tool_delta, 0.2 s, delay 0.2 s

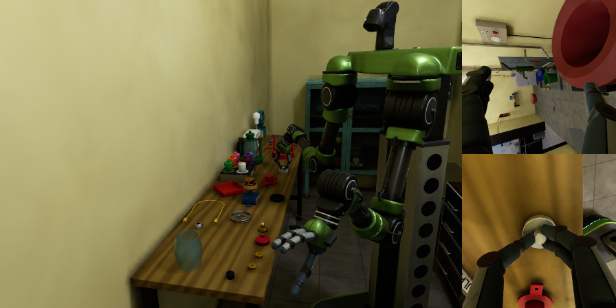R 287 657 1937, 0 100 0, 92 1 -38, 7, tips 0 -13 144, 12 10 146, -12 11 146. L 106 459 644, -71 33 -62, 25 94 22, 126, tips 0 75 145, 12 -74 147, -12 -74 147. Base. Camera 690, -1 28 96, 100 5 0

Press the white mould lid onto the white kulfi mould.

R480480454498500491493t500522489i500483492m500484492 L500500500500500500500 B500500500
